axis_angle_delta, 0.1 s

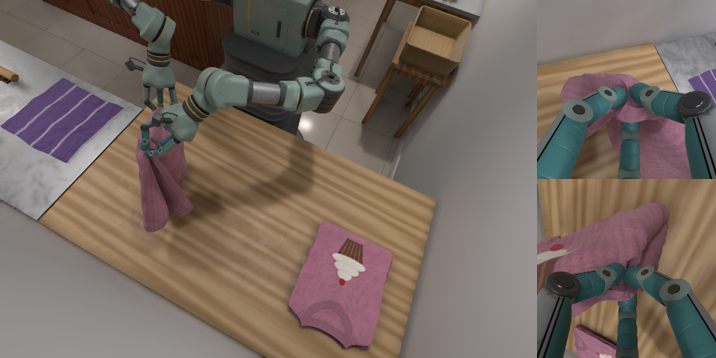R 568 -133 290, 40 3 -92, -86 35 -37, 4, tips 0 -10 146, 2 4 147, -13 9 145. L 736 -6 389, 65 -50 -57, -2 -77 64, 5, tips 0 12 146, 3 -4 147, -15 -4 144. Base. Camera 963 391 1003, -43 -15 -89, -45 89 7

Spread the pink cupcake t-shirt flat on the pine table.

right position: -1.6 2.0 -2.4; rotation: 0.98 0.20 0.00 0.7; gripper: 2.3; thumb: 0.0 2.3 -1.5; index: -2.9 -1.9 -2.7; middle: 2.6 -1.6 -2.0
left position: -1.5 2.0 -2.4; rotation: 0.88 0.47 -0.01 1.2; gripper: 2.0; thumb: 0.0 -2.1 -1.3; index: -3.0 1.9 -2.7; middle: 2.7 1.1 -1.8
base: 0.0 0.0 0.0
